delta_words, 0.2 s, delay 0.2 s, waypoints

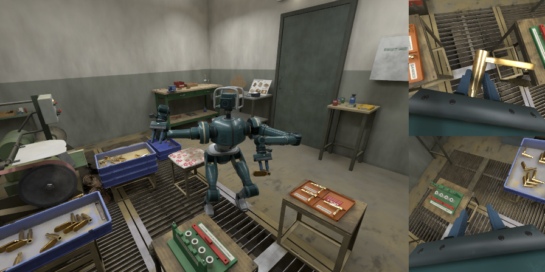R -307 442 1068, -17 78 -60, -96 0 28, 44. L 373 694 1089, 8 84 -53, -99 -1 -16, 27. Base. Camera 1437, -1 36 93, 100 4 0

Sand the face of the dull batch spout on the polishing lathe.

R right 0 tipaway 0 L up 1 tipaway 0 close 26 B505466503
